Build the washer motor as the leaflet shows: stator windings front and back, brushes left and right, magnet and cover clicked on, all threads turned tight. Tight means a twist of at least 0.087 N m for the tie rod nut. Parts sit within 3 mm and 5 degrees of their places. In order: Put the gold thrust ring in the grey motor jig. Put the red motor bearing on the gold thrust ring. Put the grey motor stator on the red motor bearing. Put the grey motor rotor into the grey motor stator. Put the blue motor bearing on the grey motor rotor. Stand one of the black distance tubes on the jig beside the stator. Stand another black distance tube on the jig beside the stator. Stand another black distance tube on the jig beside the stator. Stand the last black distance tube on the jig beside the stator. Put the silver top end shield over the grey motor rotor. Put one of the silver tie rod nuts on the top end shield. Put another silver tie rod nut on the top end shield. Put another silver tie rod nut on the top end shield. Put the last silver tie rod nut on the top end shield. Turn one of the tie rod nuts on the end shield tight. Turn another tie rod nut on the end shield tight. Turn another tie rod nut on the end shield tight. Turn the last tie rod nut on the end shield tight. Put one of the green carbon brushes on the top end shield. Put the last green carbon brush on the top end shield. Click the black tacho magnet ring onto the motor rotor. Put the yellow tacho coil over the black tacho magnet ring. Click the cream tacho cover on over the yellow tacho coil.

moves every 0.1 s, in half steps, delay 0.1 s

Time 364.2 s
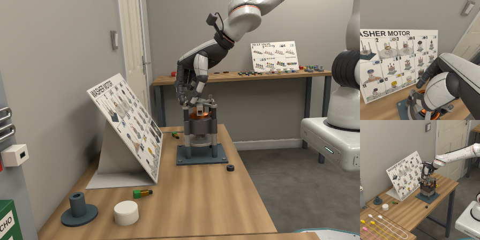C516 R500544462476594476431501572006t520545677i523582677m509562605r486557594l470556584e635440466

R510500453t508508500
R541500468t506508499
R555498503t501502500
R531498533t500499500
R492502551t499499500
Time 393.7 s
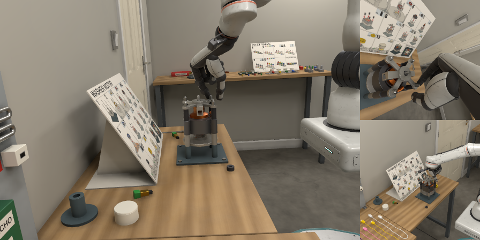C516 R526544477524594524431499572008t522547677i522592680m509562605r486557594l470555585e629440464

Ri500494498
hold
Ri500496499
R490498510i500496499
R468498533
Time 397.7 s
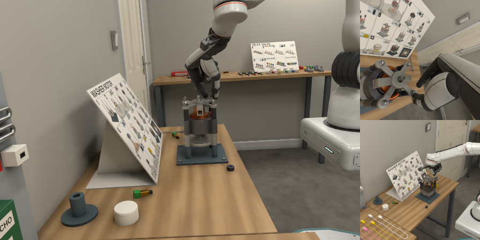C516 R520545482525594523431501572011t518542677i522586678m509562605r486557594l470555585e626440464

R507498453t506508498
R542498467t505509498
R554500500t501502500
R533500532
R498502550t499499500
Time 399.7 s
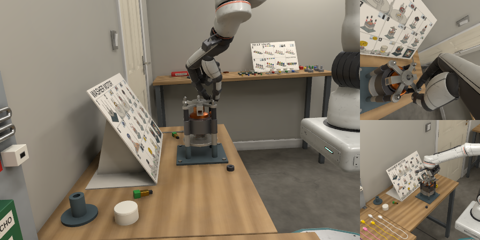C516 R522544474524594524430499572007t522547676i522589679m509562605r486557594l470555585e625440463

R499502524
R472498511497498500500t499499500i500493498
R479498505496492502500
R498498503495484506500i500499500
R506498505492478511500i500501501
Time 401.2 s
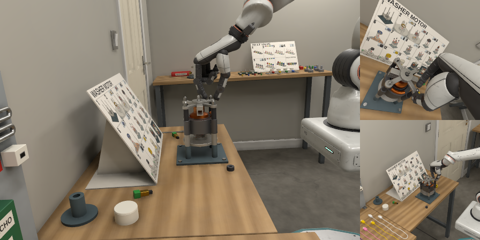C516 R522544479496600505404495529007t521546677i522586678m509562605r486557594l470555585e653442465

R500500503499500502500
R500500500
hold
hold
hold
Rt500505500i500495500
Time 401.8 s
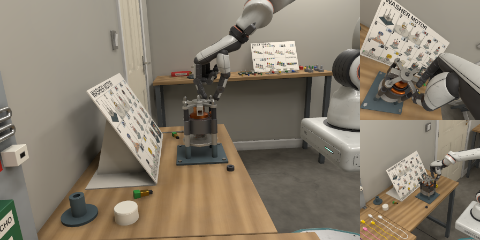C516 R521544479495600504404494528007t521546677i522586678m509562605r486557594l470555585e653442465

hold
Rt500505500i500495500
Rt500500499i501495500
Ri501495500
Rt500499500i501494500
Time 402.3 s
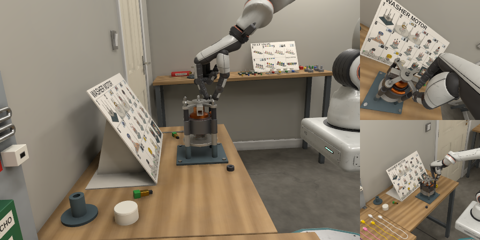C516 R522544479495600504404494528001t521549677i523580679m509562605r486557594l470555585e653442465

Rt501508498i501493497m500500499r500500499l501500499
Rt501509498i501493497m500500496r500501497l501501497
Rt501511498i502491497m500499495r500500496l501500496
Rt501511498i502490497m500500495r500500496l500500497
Ri502488496m500500496r500501496l500501497
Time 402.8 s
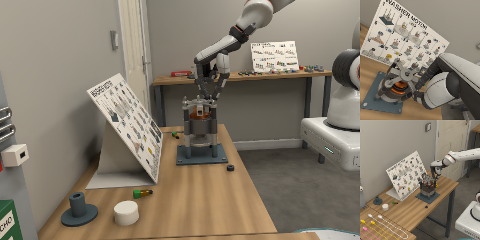C516 R522544479495600504404494528000t522551676i524578679m509562601r486557590l470556581e653442465

Rt501512496
Ri502486495m500500498r499501498l500501498
Rt501514496m500500498r499501498
Ri502485494l500500498
R502500501500506500500t501515495i502484494m500500498r500501498
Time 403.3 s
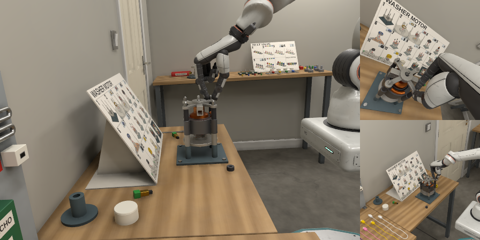C516 R522544479495600504404494528000t521552676i524578678m509562597r486559586l469557578e653442465

R502500501498522499500t502516495i503483494
R502500501497536500500t502517494i503482493m500501498r500500498
R502500501499544502500
R502500501499548502500t503518494i503480492m500500498r500501498l501501499
R500500503499552502500t504519494i504479492l501501498
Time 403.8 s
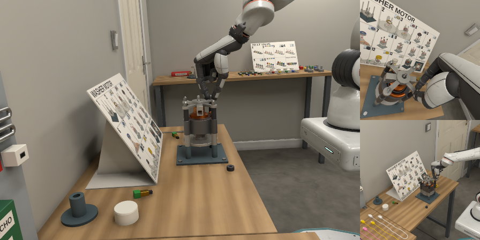C516 R522544479496600503416495554000t519553676i523578678m509563594r486559584l469557577e651441466

R500500503499554502500t506521493i504479491
R502500501499554502500
R502500501499552502500t508523492i503478491m500501498r500501499
R502500501497554500500t509524491l500501499
R502500501497554500500t510525491i503477490r499501498
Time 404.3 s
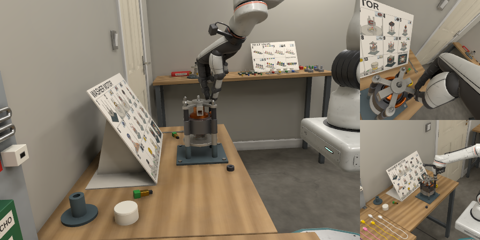C516 R522544479495600504453495588000t517553676i525576678m509563592r486560582l470558575e640440467

R502500501498554499500t510526490i502476489m500500499
R502500501498552499500t511527490i501475489m500500499l500500499
R502500501498538499500t512527490i502476489m500500498r500500498l500500499
Rt513525491i501478490r500501498l500500499
Rt513527490i494478489
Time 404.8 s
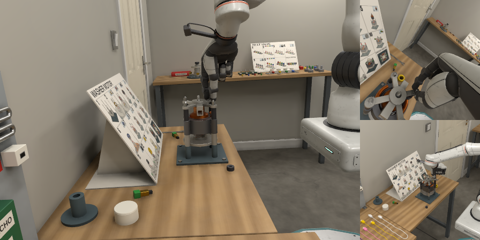C516 R522545478496600504493496600000t516555675i534567675m509563590r485561580l469559573e626440464

Rt507525490i495483491m500501499l501500499
Rt506525490l500500499
Rt505520492i499493496m500500502r500499501l501499501
Rt503507497i495506501m500499508r500499502l501499502
Rt502494501i493520505m499498514r500495509l501498507
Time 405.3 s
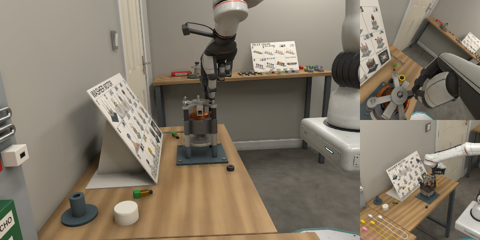C516 R522544478496600504494496600000t518555675i530561672m509564590r486561580l469559573e625440463

Rt504492502i495525507m499500510r500498508l501497510
Ri495527508m500500508r500499506
Ri495528508m500499504r500500503l501499505
Ri495519504m500499503r500500503
Ri498500500r500500503
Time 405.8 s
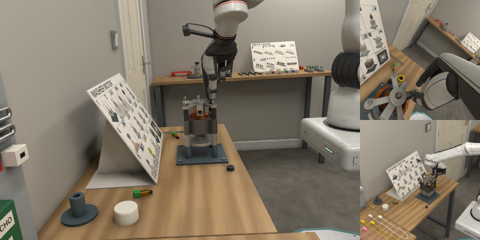C516 R522545479496600504493496600009t521547677i522592680m509562605r486557590l469555583e625440464

R500500500500500500500t500500499i500494498r500500503
Ri501493498
hold
R502498501r500500501
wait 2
R502498501501468498500
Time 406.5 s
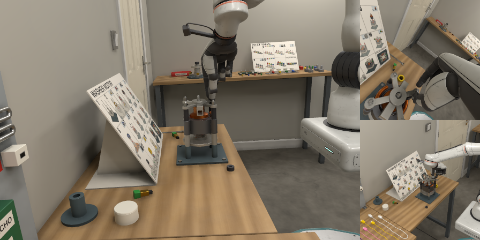C516 R522545479496600504493496600006t521547676i522587678m509562606r486557594l470555584e625440464

R502498501502438497500
R502496501503428500500
R500498500503426500500
R502498501503426500500
R502498501501432498500
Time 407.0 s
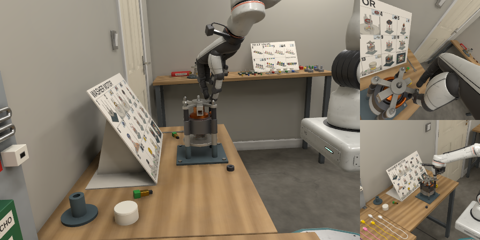C516 R522544479497600504446495584006t521547676i522587678m509562606r486557594l470555584e640440467

R502498501502456501500
hold
hold
hold
Rt500503500i500496500
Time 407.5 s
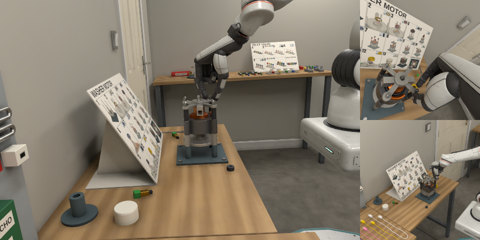C516 R522544479496600504421494561006t521547676i522587678m509562606r486557594l470555584e649441467

hold
Ri500496500
Rt500498500i500495500
hold
Ri500495500
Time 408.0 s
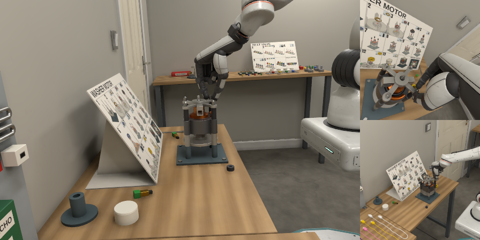C516 R522544479496600504421494562002t521548676i523581678m509562606r486557594l470555584e649441467

Ri500495500
Ri500499499
Rt501507499i501493497m500500498r500500499l500500499
Rt502516495i503484493m500499495r500500496l501501497
Rt502523492i504477490l501501496
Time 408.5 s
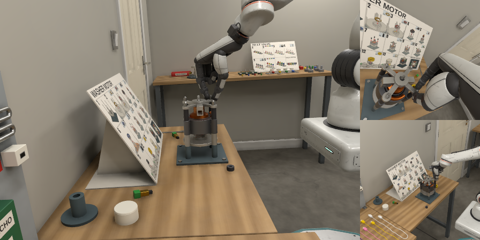C516 R522544479496600504421494562000t521549676i523578678m509562605r486557593l470555584e649441467

Ri504477491m500500495r500500496l501501496
R500498500i504477490m500500495r500500496l501501496
Rt502522492i505474489r500500496
Rt502523491i505474488m500500496r500501496l500501497
Rt502523492m500500496r500501496l500501497
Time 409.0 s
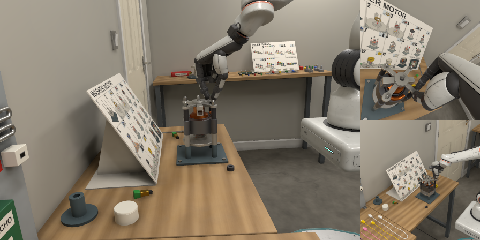C516 R522544479496600504422494562000t522551675i523576677m509561597r486557586l470557578e649441467

Rm500500496r500501496l500501497
Rm500500496r500501496l500501497
hold
R500498500500502500500m500501497r499502498l500501498
R503498500498520499500
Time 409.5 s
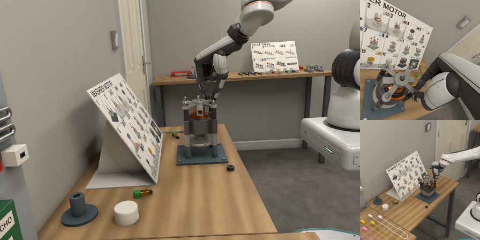C516 R522544479496600504422494562000t521551675i523576677m509562591r486559581l469559573e649441467

R503498500497540500500m500502498r499502499
R503500500499548502500
R503498500499550502500
R503498500499550502500t506523492r500501499
R503500500499550502500
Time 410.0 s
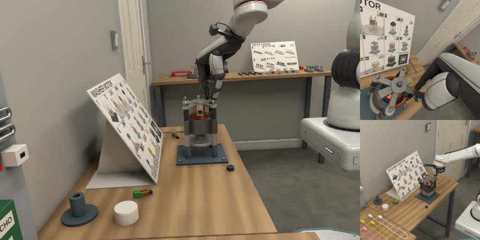C516 R522544479496600504451495587000t518552675i524576677m509564589r485561580l469559572e640440467

R504500501497548500500
R504498501497550500500t510523492i504475489
R504498501497550500500
R503500500498546499500
R503500500498530499500t512520493i502478490
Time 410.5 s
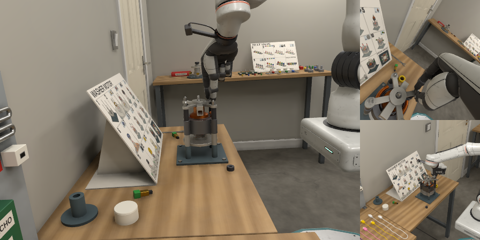C516 R522545479495600504495496600000t516552675i526575677m509564589r486561579l469559572e627440464

Rt512519493i501480491
Rt513521493i502478490
Rt513524491i503476489
Rt513524491
Ri499476488
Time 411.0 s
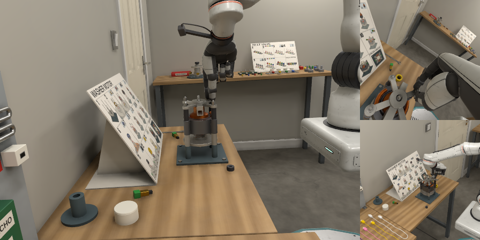C516 R522545479496600504504497600000t518553675i533573677m509564589r486561579l469559572e622441463

Rt507513496i493484493
Rt499500500i498500500
Rt502497501i503505501
Rt502497501i503507502
Rt500497500i502507501
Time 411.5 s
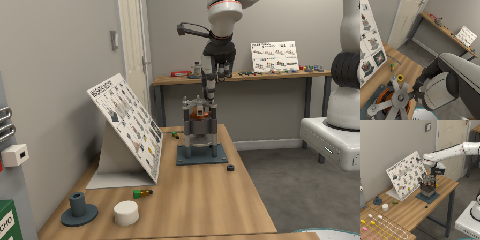C516 R521544478495600503504497600000t519552675i531570676m509564589r486561579l469559572e622441463

Rt500497500i501505501
Rt501496501i499508501m500499504r500499502l500499502
Rt501497501i498507501
Rt501498501i496506501m500499507r500499502l500499502
Rt501500501i495503501m500499508r500497509l502496505
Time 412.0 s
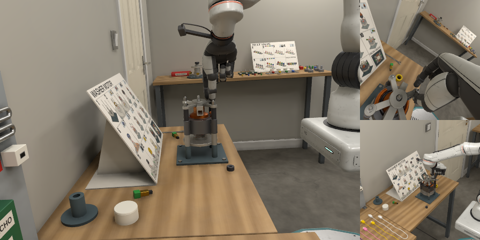C516 R522545479496600504504497600005t519547676i530583678m509563593r486560581l468558574e622441463

Rt502500500i495503500m500500508l501498507
Rt502500500m500499507r500499506l501499505
Ri497501500r500500503l501499503
Rt500498500i497503500r500500503l501500502
R502498501501488498500t501494501i498506500m500500501r500500503l500500503
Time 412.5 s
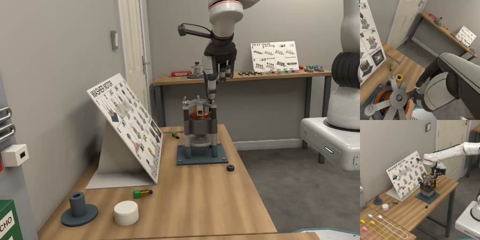C516 R522545479496600504504497600006t521546676i524586678m509562604r486557591l470555581e622441463

R502496501501472498500i499505500m500500501l500500502
R502496501501466498500i499504500m500500501r500500501l500500502
R502496501500464500500t500499500r500500501
R502498501502464501500
R502498501503464500500
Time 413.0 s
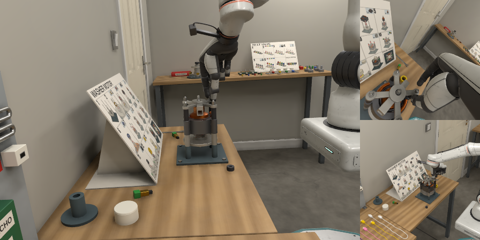C516 R522544479497600503477496597015t522541677i522592678m509562605r486557594l469555584e629440465

R502498501501464498500
R502498501500466500500
R502498501502466501500
R502498501503464500500
R500500500501464498500
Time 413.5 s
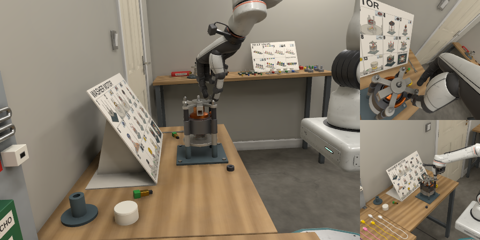C516 R522544479496600504445495583015t522541677i522592678m509562605r486557594l469555584e640440467

R500500500500466500500
R502498501500466500500
R502498501500466500500
R500500503502478501500
hold
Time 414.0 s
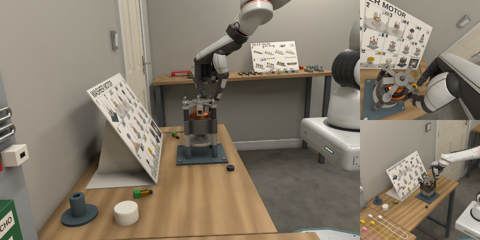C516 R522544479496600504421495561015t522541677i522592678m509562605r486557594l469555584e648441467

hold
R500498500
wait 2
Rt500505500i500496500
Rt500506500
Ri500495500
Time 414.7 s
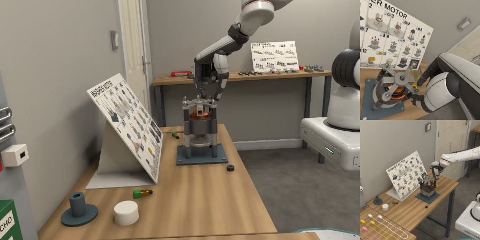C516 R522544479496600504421494561011t522543677i522590678m509562605r486557594l469555584e649441467

Rt500505500i500495500
Rt499504500i500495500
Rt500505500i501495500
Rt500499500i501495500
Ri501495500
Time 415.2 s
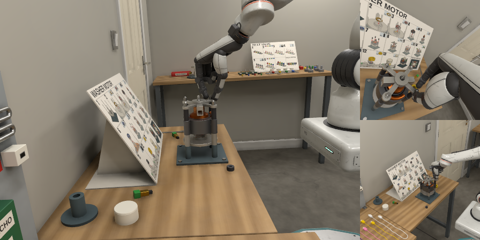C516 R522544479496600504421494561002t521549677i523583678m509562605r486557594l469555584e649441467

Ri500495500
Ri500495500
Rt500504499i500498499
Rt501512497i502491496m500500498r500500498l501500499
Rt502521493i504481492m500499495r500500496l501501496
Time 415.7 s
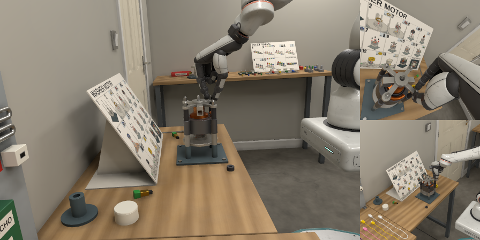C516 R522544479496600504421494561000t521548677i523578678m509562605r486557594l469555584e649441467

Rt503528490i505473488r500500496
R500498500500498500500m500500495r500500496l501501496
Ri504473488m500500495r500500496l501501497
Rr500500496l501501497
Rm500500496r500501496l500501497
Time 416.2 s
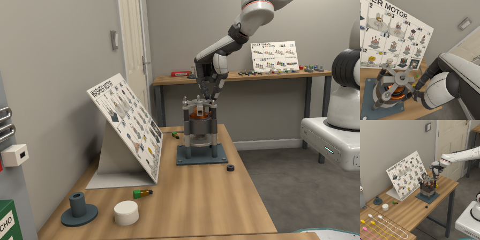C516 R522544479496600504420494560000t522551676i524577678m509561597r486557587l470557578e649441467

Rm500500496r500501496l500501497
hold
Rm500501496r499501496l500501497
hold
hold
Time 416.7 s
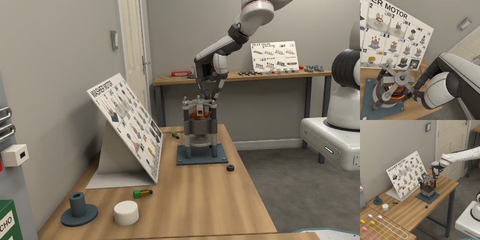C516 R522544479496600504420494560000t522551676i525577678m509562591r486559582l469559574e649441467

R500500500497508500500m500502498r500502498l500501499
R500500500497528500500
R503500500499542502500
R503500500499548502500t506526490
R502500501499552502500
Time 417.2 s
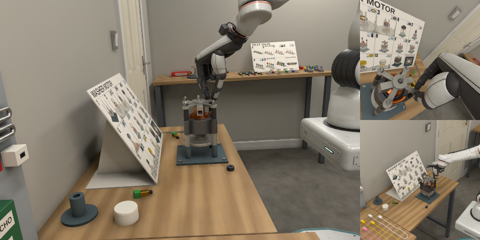C516 R522544479495600504436494577000t519552676i526576678m509564589r486560579l469560572e645440467

R502500501497552500500
R503500500497550500500t510526491i502475489r499501500
R502500501498550499500
R503498500500550500500t512525491
R500500500499550502500t514525490i500476488
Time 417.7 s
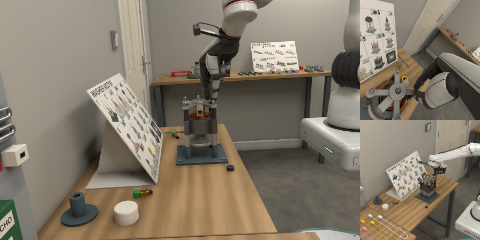C516 R522545479496600504480496598000t516553675i529574678m509564589r485561580l469560572e631440465

R500500500497540500500
R503500502498522499500t515524491i501477490
Rt516525491i504478491
Rt516528490i504477490
Rt514527490
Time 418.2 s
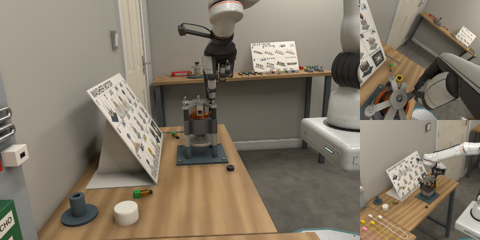C516 R522544479496600504504496600000t518552676i525576678m509564589r485561580l469560572e622441463

R504500501t507517495i502485494
Rt499503499i502497499
Rt497500500i501501500
Rt497499500i501501500
Rt498498500i500501500
Rt499498499i500502499
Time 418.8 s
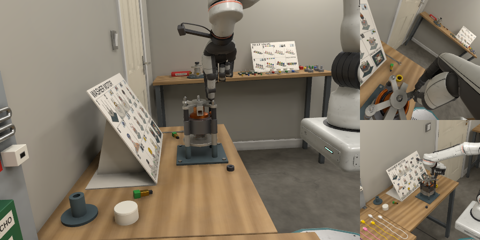C516 R522544479496600504504496600000t519550676i525578678m509564589r485561580l469560572e622441463

Rt501495500i499507500m500498504r500498503l501498503
Rt502496500i498509500m500499506r501496505l500498504
Rt502499501i498506501m500499511r500497509l501497508
Rm500499509r500499506l500499505
Rt501502500i499499500m500501506r500500504l500500504
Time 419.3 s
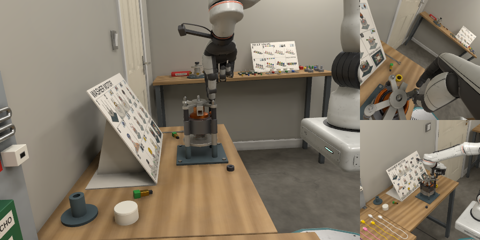C516 R522545479496600504504496600009t520545676i523587678m509563596r486557585l469557577e622441463

Rt501501500m500500503r500500503l501500502
Rm499500503r500500503l501500502
Rr500500503l501500502
Rm500500503r500500503l500500502
R502492501m500500502l500499502
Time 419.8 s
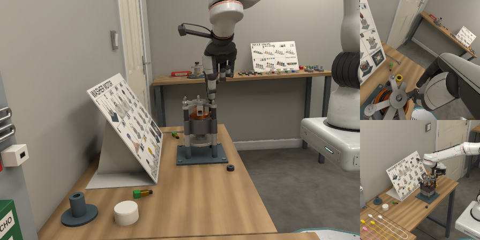C516 R522545479496600504503496600007t521546677i522587678m509562604r486557592l469557582e622441463

R502474501
R495460506500506500500l501499501
R481464516498514499500
R469484529497522498500
R463502547498530499500
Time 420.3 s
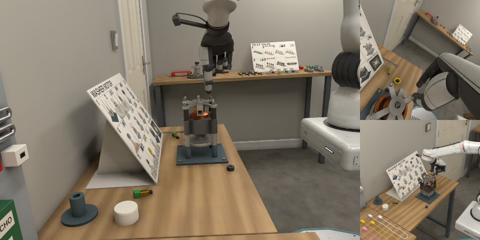C516 R519538481497600503511497599006t521546677i522586678m509562605r486557594l470556584e621441463

R463518557498536499500
R466532557497536500500
R465542554499536502500
R466550549500538500500
R465554547500536500500
